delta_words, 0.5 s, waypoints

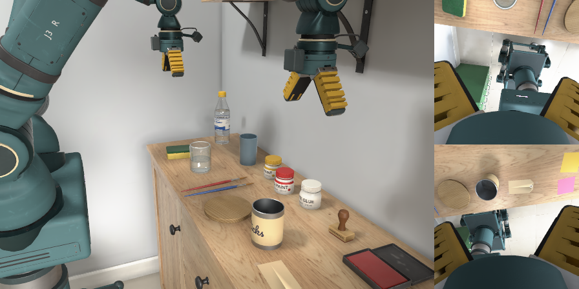R 174 150 627, 0 100 0, 37 0 -93, 87. L -133 144 1038, 0 100 0, 35 0 -94, 87. Camera 481, 0 34 94, 100 1 0

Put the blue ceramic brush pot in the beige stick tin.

R right 13 down 1 near 31 close 1 L right 60 down 55 away 26 tipaway 3 cw 17 tipright 1 close 22
